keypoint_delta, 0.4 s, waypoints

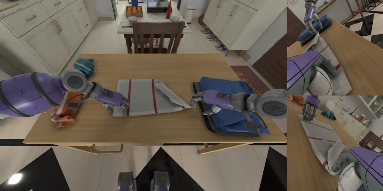R 260 413 222, -10 99 10, -70 -14 70, 47, tips 15 16 124, 21 79 126, 4 77 126, -12 78 122. L -127 439 226, 1 100 1, -100 1 0, 47, tips 15 -16 124, 21 -78 125, 4 -78 125, -13 -78 122. Base. Head 0 54. Camera 1215, 0 81 58, 100 0 0

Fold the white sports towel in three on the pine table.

R501499499504500497498499503t500499500i499499500m500502499r500501500 L500502500495499499504499499t500500500i501499500m500500501r500501500 B500500500
